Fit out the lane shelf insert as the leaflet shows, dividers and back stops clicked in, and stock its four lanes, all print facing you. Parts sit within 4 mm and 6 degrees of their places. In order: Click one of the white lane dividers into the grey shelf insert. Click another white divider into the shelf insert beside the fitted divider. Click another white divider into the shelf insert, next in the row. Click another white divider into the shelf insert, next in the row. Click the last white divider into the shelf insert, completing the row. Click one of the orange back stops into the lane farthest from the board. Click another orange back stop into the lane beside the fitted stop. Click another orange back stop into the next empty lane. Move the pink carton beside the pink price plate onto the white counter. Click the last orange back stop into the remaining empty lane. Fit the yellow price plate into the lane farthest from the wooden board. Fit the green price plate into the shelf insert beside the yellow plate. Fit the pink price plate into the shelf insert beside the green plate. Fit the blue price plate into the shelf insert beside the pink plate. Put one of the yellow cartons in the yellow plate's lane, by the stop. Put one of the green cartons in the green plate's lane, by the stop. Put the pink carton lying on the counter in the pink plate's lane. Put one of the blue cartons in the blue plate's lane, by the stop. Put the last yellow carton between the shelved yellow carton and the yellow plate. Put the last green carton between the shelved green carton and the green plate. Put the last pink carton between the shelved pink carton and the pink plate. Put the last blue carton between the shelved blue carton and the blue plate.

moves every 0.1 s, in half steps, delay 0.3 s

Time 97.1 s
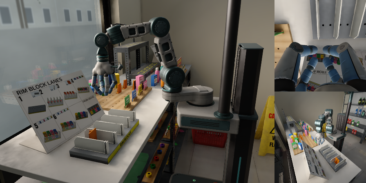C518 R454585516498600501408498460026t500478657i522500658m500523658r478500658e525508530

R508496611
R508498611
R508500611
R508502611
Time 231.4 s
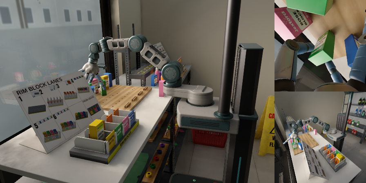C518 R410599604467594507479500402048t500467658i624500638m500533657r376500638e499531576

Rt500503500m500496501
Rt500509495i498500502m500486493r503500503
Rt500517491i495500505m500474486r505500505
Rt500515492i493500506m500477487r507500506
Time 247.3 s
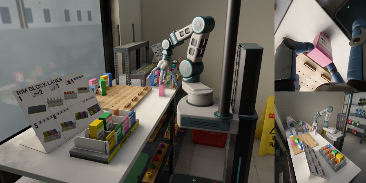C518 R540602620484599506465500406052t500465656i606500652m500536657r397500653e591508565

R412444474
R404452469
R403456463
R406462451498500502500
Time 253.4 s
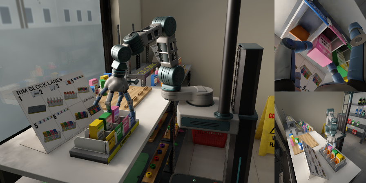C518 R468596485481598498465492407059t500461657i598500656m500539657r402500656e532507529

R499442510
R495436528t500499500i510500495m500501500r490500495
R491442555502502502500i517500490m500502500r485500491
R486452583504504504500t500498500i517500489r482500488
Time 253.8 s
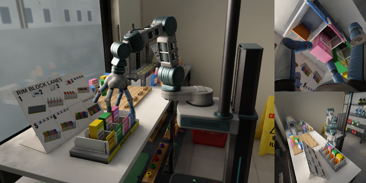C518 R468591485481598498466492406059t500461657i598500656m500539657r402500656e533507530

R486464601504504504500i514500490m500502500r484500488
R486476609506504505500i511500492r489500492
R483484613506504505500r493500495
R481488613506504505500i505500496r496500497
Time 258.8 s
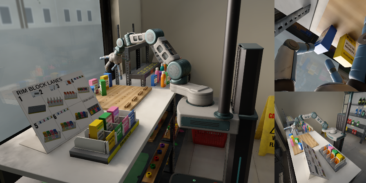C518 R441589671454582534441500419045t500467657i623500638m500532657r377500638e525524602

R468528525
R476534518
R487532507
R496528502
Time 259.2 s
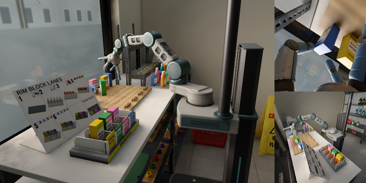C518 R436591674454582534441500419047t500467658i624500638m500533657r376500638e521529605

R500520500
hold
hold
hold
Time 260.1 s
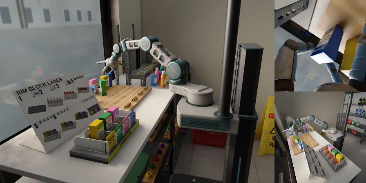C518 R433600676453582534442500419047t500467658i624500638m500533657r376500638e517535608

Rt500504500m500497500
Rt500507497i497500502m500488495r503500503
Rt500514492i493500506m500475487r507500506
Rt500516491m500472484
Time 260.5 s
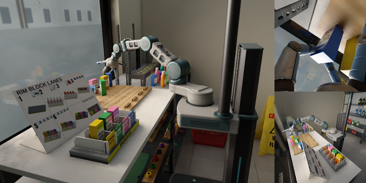C518 R433599676453582534442500419032t500474658i624500638m500525657r376500638e517535608

R500500500t500514493i493500505m500475487r507500505
Rt500516493i493500505m500473485r507500505
Rt500517492i493500505m500471483r507500505
Ri493500505r507500505
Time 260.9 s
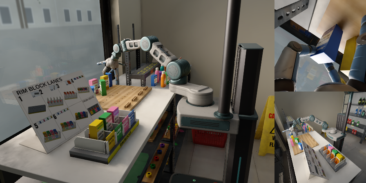C518 R433600676453582534442500419028t500476656i618500643m500523657r382500643e517535608

Ri493500505r507500505
Ri493500504r507500504
R500490500i493500504r507500504
R500474500i492500504r507500504
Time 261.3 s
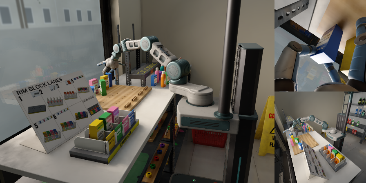C518 R433600676453582534442500419028t500476656i610500649m500523657r390500649e517535608

R502446496502498502500i493500504r507500504
R503418490504494504500
R508400479504486504500
R510396463504480504500
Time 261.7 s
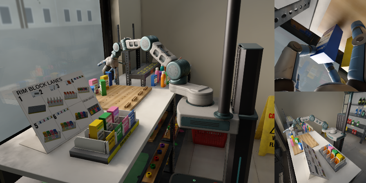C518 R433597676453582534442500419028t500476656i602500653m500523657r397500653e518535608

R513406445504476502500
R517418425502474502500
R523436410500472500500
R525454400500470500500e558454465
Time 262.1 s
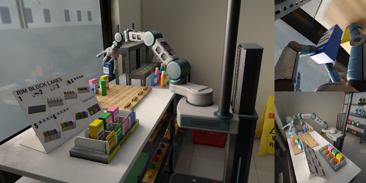C518 R434575670447579531451501413028t500476656i598500656m500523657r402500656e523527605

R524472394500468500500
R526486392500468498500
R527496388500466498500
R525500388500464498500
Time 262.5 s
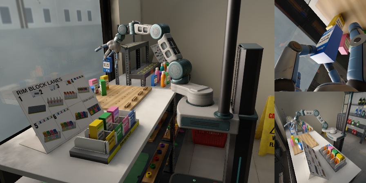C518 R439563651441578521470502405028t500476656i598500656m500523657r402500656e534516597

R527502388498462498500
R527502388498462498500
R527502388498462498500
R525502388498462498500
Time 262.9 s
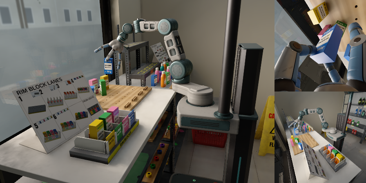C518 R444562627438578507494504400028t500476656i598500656m500523657r402500656e545509588

R524504390500462496500
R525504388500462496500
R523502388498460498500
R523502388498460498500
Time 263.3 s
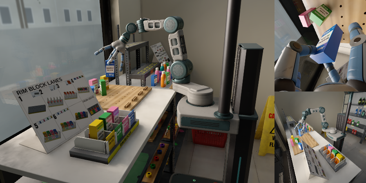C518 R450562604439579490520504402028t500476656i598500656m500523657r402500656e552507583

R522502390498462496500
R523502388498462496500
R524502390498464498500m500470482
R524502392500464498500
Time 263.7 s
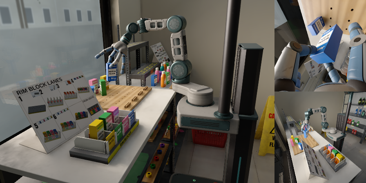C518 R455563580446580474547504412028t500476656i598500656m500523657r402500656e556505578

R524502390500466498500
R522504390498466498500
R524504390498468498500
R524504390500468498500
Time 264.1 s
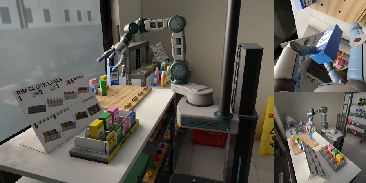C518 R460563556455581462568503427028t500476656i598500656m500523657r402500656e557505575

R524506390500470498500
R524508390500472498500
R524512392498474498500
R524520392498476498500
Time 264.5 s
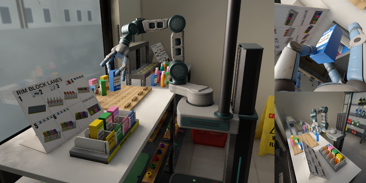C518 R465564535465581453582502442028t500476656i598500656m500523657r402500656e555505571

R521532404500480500500
R517542423500486500500
R513546451500492500500
R506542476
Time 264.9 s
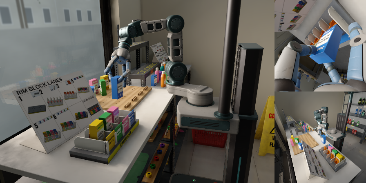C518 R471568509477582447592500461028t500476656i598500656m500523657r402500656e550505566

R503530494
R502514500
hold
hold
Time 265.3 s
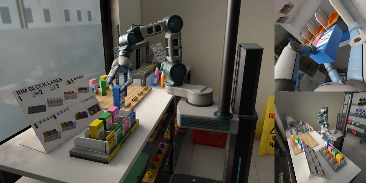C518 R473577499480582446594500466028t500476656i598500656m500523657r402500656e547505562

R500510500502498496500
R498524500505498494500
R498546500t500516493
R500560500
R500566500
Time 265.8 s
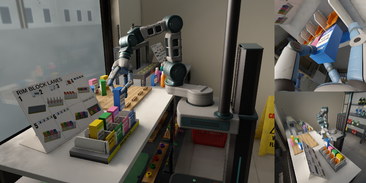C518 R474579499481582446594500466028t500476656i598500656m500523657r402500656e546505562

R500562502
R500546502
R502528502t500516493m500472483
R502512500
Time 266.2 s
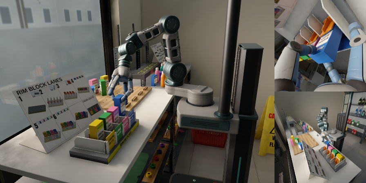C518 R473590499483583447594499467028t500476656i598500656m500522656r402500656e542506560

hold
hold
Rt500508497m500486493
Rt500501500m500501500
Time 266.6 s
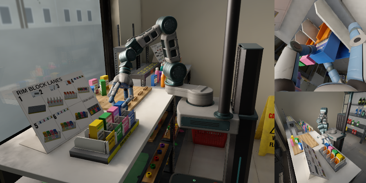C518 R474597499483583447594499467028t500475656i598500656m500522656r402500656e539506560

Rt500498500m500502500
R498500500t500496500m500503500
Rt500489500i508500496m500511500r493500496
Rt500479500i515500491m500522500r485500491
Rt500485500i515500491m500518500r482500488
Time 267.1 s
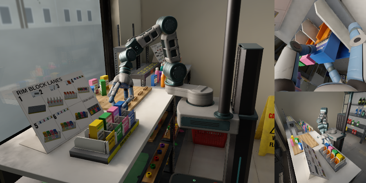C518 R474597499483583447594499467032t500474657i598500656m500525657r402500656e539506560

Rt500492500i514500490r486500490
Ri513500490m500503500r489500492
Ri510500492r492500493
Rr494500495
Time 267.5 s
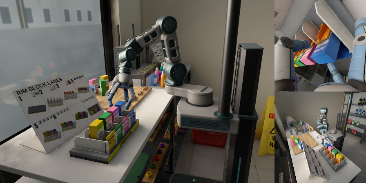C518 R473597499483583447594499467070t500455657i612500648m500544657r387500647e539506560

Ri503500497
hold
hold
R500492500
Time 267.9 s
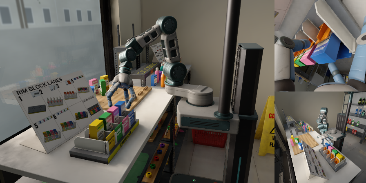C518 R473597499483583447594499467072t500455657i622500639m500545657r378500640e539506560

R500476500
R500452504
R499430508
R496422526500506500500
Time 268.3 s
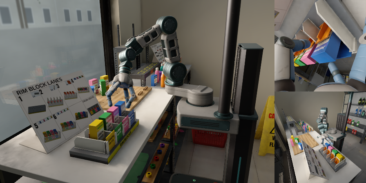C518 R473596499483583447594499467072t500455657i624500638m500545657r376500638e539506560

R489426551500514498500e534498527
R485434575500520498500
R481446593500526498500
R479458598500530498500
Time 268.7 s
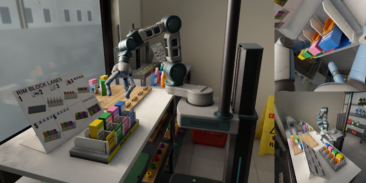C518 R473582503481583448593499464072t500455657i624500638m500545657r376500638e545505562

R478466602500532498500
R478472606502534498500
R478478606502534498500
R476480606502536500500
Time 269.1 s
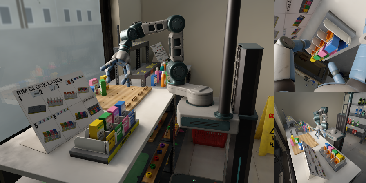C518 R468571523472584453584498446072t500455657i624500638m500545657r376500638e552505568

R476482606500538500500
R478484606500540498500
R478488604502540498500
R476490602502538498500
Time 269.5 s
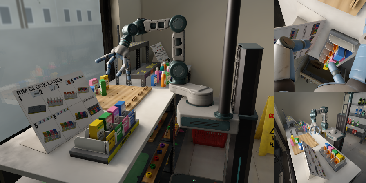C518 R463566546461584463567498426072t500455657i624500638m500545657r376500638e557505571

R479492600502538498500
R479494600502540498500
R477494600502540500500
R477496600502540500500
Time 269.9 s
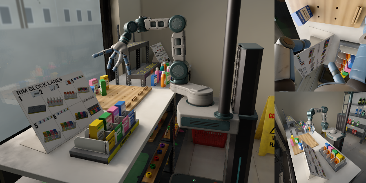C518 R458563568454585475543497410072t500455657i624500638m500545657r376500638e557505574

R476500602502540500500
R476504604502540498500
R476506606502538498500
R474512606502538500500
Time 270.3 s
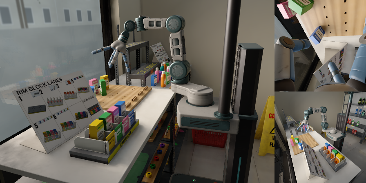C518 R454562588450585488519498402072t500455657i624500638m500545657r376500638e554505576

R474516606502538500500
R474524604502536498500
R474532604504534498500
R477540600504532500500
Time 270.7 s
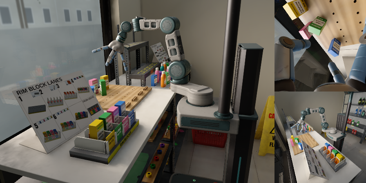C518 R449564611449586503491498400072t500455657i624500638m500545657r376500638e547507580

R477548596502530500500
R478560584502526500500
R482572569502520500500
R488568543504512500500
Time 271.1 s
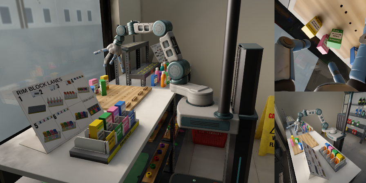C518 R443572636453587517464499407072t500455657i624500638m500545657r376500638e537511587

R494552520
R496534504502502502500
R498514498
hold
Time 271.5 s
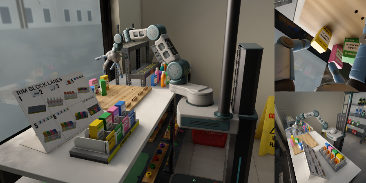C518 R440585649456587523452500412072t500455657i624500638m500545657r376500638e528517593

hold
hold
hold
R498500498
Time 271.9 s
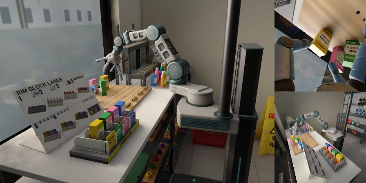C518 R440588649456586524452500413072t500455657i624500638m500545657r376500638e527518594

hold
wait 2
R491504505
R479508510
R466516519
